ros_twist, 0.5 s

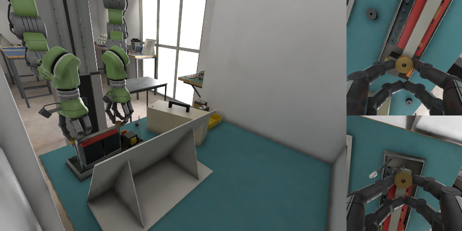R 482 -209 138, 0 0 -100, -96 -28 0, 24, tips 18 -21 147, 18 19 147, -18 7 143, -18 -6 143. L 468 -31 139, 0 0 -100, -89 -45 0, 24, tips 19 20 147, 18 -21 148, -18 -7 143, -18 6 143. Base. Camera 1054 -349 494, -59 67 -45, 72 69 7

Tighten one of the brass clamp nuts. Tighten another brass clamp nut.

right_twist: {linear: {x: -0.001, y: -0.001, z: 0.089}, angular: {x: 0.00, y: 0.00, z: 0.00}}
right_gripper: {position: 0.049}
right_thumb: {thumb_x: 0.000, thumb_y: -0.033, thumb_z: 0.000}
right_index: {index_x: 0.000, index_y: 0.029, index_z: 0.001}
right_middle: {middle_x: 0.000, middle_y: 0.048, middle_z: 0.008}
right_ring: {ring_x: 0.000, ring_y: -0.048, ring_z: 0.008}
left_twist: {linear: {x: 0.011, y: 0.033, z: 0.069}, angular: {x: 0.00, y: 0.00, z: 0.24}}
left_gripper: {position: 0.047}
left_thumb: {thumb_x: -0.002, thumb_y: 0.030, thumb_z: 0.002}
left_index: {index_x: 0.000, index_y: -0.028, index_z: 0.001}
left_middle: {middle_x: 0.000, middle_y: -0.045, middle_z: 0.008}
left_ring: {ring_x: 0.000, ring_y: 0.048, ring_z: 0.008}
cmd_vel: {linear: {x: 0.000, y: 0.000}, angular: {z: 0.000}}
